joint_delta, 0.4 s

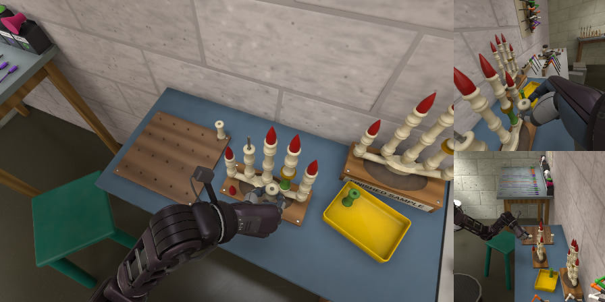R joints 42 3 42 113 -43 -81 65, 460 -515 184, 69 -35 -63, -45 -89 0, 5, tips 13 26 104, 13 51 105, 5 37 54, -8 35 49, -18 35 44. Torso joints 571. Base. Camera 270 -460 672, 51 4 -86, -6 -100 -8

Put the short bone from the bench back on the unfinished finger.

R656443445399327502529495t501505499i501494499m500500500r500500500l500500499 B500500500
